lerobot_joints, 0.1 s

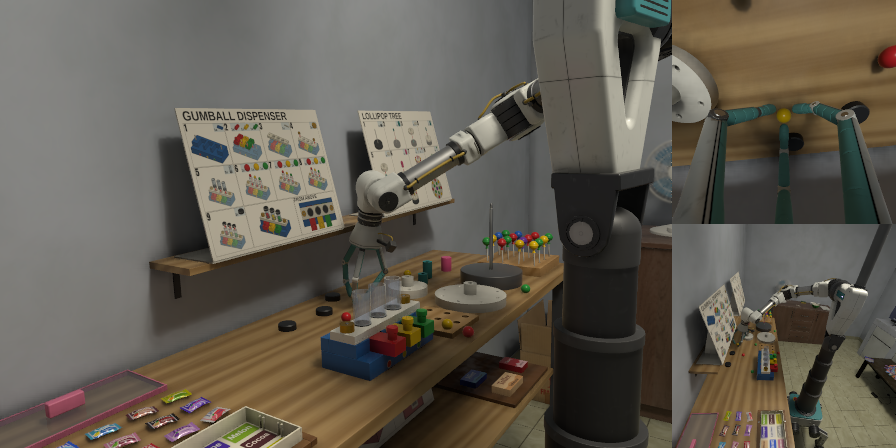R joints 70 32 -106 81 62 -54 2, 673 -180 818, 24 0 -97, 48 87 12, 30, tips 0 -21 200, 18 11 200, -19 11 200. Torso joints 501. Base. Camera -308 808 1235, 72 -68 -16, -69 -72 -4
{"j1.pos": 70.0, "j2.pos": 32.1, "j3.pos": -105.9, "j4.pos": 80.6, "j5.pos": 61.6, "j6.pos": -54.4, "j7.pos": 2.0, "grip.pos": 17, "thumb_x.pos": 0.0, "thumb_y.pos": -20.9, "thumb_z.pos": 199.7, "index_x.pos": 18.2, "index_y.pos": 10.6, "index_z.pos": 199.6, "middle_x.pos": -18.7, "middle_y.pos": 10.9, "middle_z.pos": 199.5, "t1.pos": 500.7, "forward.pos": 0.0, "left.pos": 0.0, "turn_left.pos": 0.0}

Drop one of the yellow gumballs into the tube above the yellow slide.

{"j1.pos": 69.7, "j2.pos": 31.8, "j3.pos": -105.9, "j4.pos": 80.0, "j5.pos": 61.6, "j6.pos": -54.1, "j7.pos": 1.8, "grip.pos": 3, "thumb_x.pos": 0.0, "thumb_y.pos": -15.9, "thumb_z.pos": 197.7, "index_x.pos": 12.2, "index_y.pos": 7.6, "index_z.pos": 197.7, "middle_x.pos": -12.7, "middle_y.pos": 8.0, "middle_z.pos": 197.5, "t1.pos": 500.7, "forward.pos": 0.0, "left.pos": -0.1, "turn_left.pos": 0.0}
